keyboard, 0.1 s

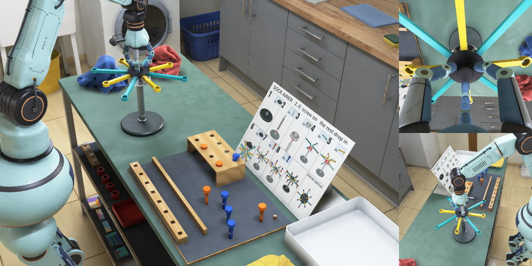R -225 895 1758, 0 100 0, 1 0 100, 40, tips 0 -28 146, 24 14 147, -25 14 146. Base. Camera 1158, 0 56 83, 100 0 0

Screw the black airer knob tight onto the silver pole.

> q12
